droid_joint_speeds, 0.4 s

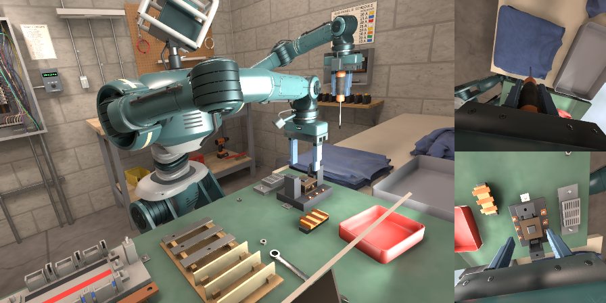R joints 102 1 -100 86 -77 81 11, 409 76 113, 0 0 -100, -95 31 0, 66. L joints 138 62 -121 95 112 -101 104, 431 371 267, 0 0 -100, 97 -24 0, 33. Torso joints 375. Base. Camera 643 -582 401, -58 75 -33, 81 58 -10

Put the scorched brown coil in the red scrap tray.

[0.00, -0.03, 0.00, -0.01, 0.00, 0.00, 0.02, 0.40, 0.00, 0.00, 0.00, 0.00, 0.00, 0.00, 0.00, 1.00, 0.000, 0.000, 0.000, 0.000]
